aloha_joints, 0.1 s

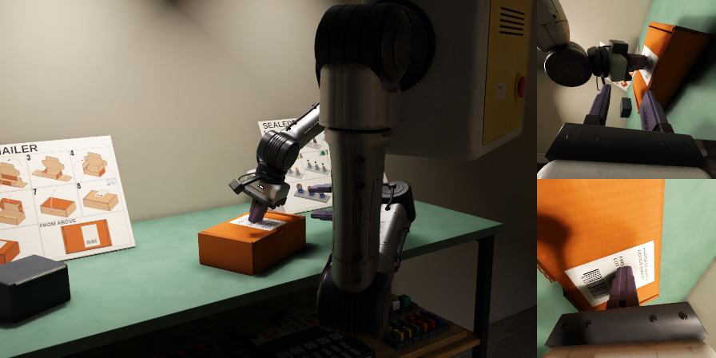R joints 75 30 -109 113 44 -71 3, 466 -87 89, 37 2 -93, 93 5 37, 0. L joints 3 0 -77 107 -80 -84 -19, 303 -96 143, 99 7 -8, -8 0 -100, 46. Torso joints 401. Base. Camera -285 900 442, 57 -79 -21, -81 -58 -2
[0.046, -0.003, -1.348, 1.876, -1.403, -1.469, -0.336, 0.49, 1.311, 0.522, -1.896, 1.964, 0.768, -1.248, 0.053, 0.00, 0.401, 0.000, 0.000, 0.000]

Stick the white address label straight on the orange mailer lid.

[0.045, -0.004, -1.347, 1.875, -1.404, -1.471, -0.336, 0.64, 1.302, 0.520, -1.899, 1.962, 0.759, -1.246, 0.058, 0.00, 0.401, 0.000, 0.000, 0.000]
